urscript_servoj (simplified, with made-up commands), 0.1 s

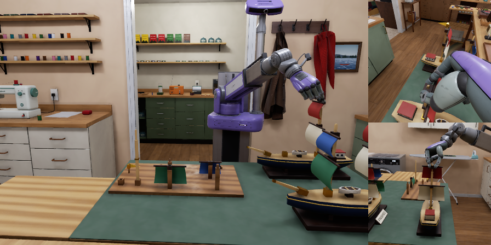R joints -30 109 140 19 -65 24, 625 448 296, -18 53 -83, 96 29 -2, 0, tips 15 36 122, 16 61 122, 7 32 70, -8 28 65, -17 31 56. Torso joints 615. Base. Camera 1688 287 406, -92 -33 -20, -34 94 0
servoj([-0.5282, 1.9006, 0.140, 0.3370, -1.1346, 0.4241])
rq_move(255)
set_thumb([0.015, 0.036, 0.122])
set_index([0.016, 0.061, 0.122])
set_middle([0.007, 0.032, 0.070])
set_ring([-0.008, 0.028, 0.065])
set_little([-0.017, 0.031, 0.056])
set_torso([0.615])
set_base([0.000, 0.000, 0.0000])

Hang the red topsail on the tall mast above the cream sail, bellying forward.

servoj([-0.5281, 1.8927, 0.139, 0.3379, -1.1265, 0.4209])
set_thumb([0.017, 0.051, 0.116])
set_index([0.018, 0.047, 0.118])
set_ring([-0.008, 0.028, 0.063])
set_little([-0.016, 0.031, 0.058])
